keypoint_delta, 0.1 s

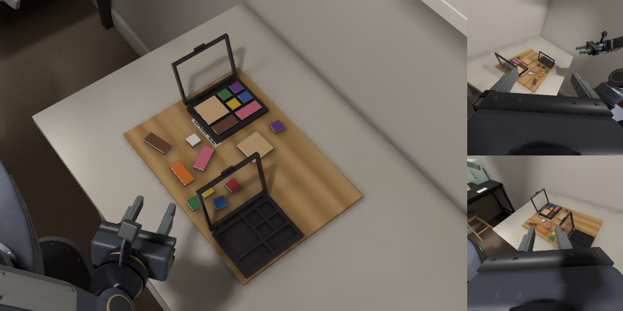R -102 842 406, 21 40 89, 97 1 -23, 41. L -344 789 828, 82 26 -51, -44 -27 -85, 110. Base. Camera 1110, 2 86 51, 100 -3 0

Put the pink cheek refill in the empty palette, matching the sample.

R502512558509523489499522487 L500500500 B500500500
